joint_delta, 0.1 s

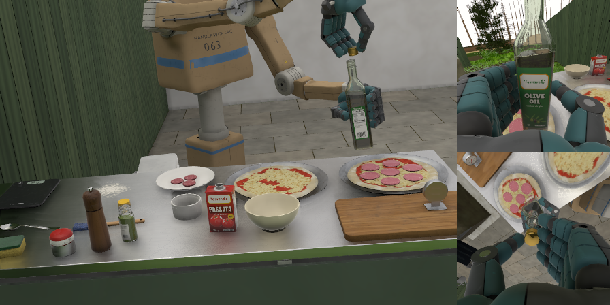R joints 93 2 34 23 -112 -159, 691 23 412, 10 10 -99, -99 -11 -11, 24, tips 0 -32 181, 43 18 184, 14 18 184, -14 18 184, -43 18 184. L joints 26 5 71 91 -44 0, 714 25 196, 64 -77 1, -76 -63 -13, 55, tips 0 45 180, 43 -37 184, 14 -37 184, -14 -37 184, -43 -37 184. Torso joints 669. Camera 1755 -1454 741, -71 62 -34, 68 73 -10

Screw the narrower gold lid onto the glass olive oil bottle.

R517482476484507490485t500505499i500498499m500498499r500498499l500498499 L501499501498500502485t500473494i500513497m500513497r500513497l500515496
